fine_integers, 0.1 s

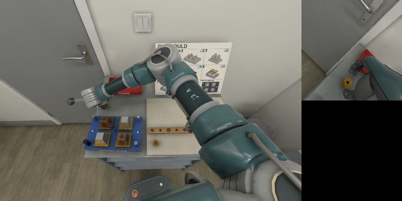R 583 130 44, 0 0 -100, 100 -6 0, 44, tips 15 17 124, 24 76 126, 6 76 125, -10 41 59, -22 40 54. Base. Head -16 55. Camera 124 -21 646, 55 -16 -82, -27 -96 0
58259,12983,4364,-22835,-21572,-79,4378,1513,1728,12423,2353,7589,12585,571,7624,12515,-970,4140,5918,-2155,3959,5404,0,0,0,-2771,9587

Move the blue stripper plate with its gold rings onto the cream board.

58301,12960,7323,-22823,-21583,-60,4545,1503,1604,12430,2351,7697,12594,670,7687,12506,-969,4025,6355,-2167,3981,5596,-3,3,3,-2770,9585
